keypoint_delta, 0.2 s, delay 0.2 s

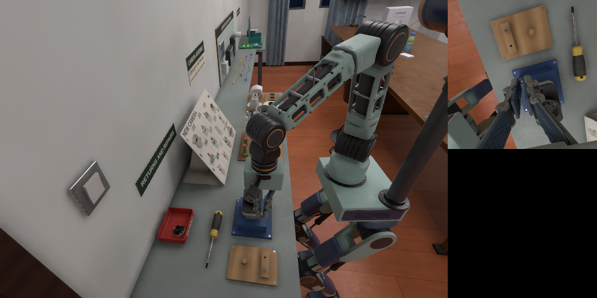R 72 564 421, 0 100 0, -99 0 17, 8. Base. Camera 731, -4 61 79, 100 7 0

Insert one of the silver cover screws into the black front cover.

R491496593494500502509500499 B500500500
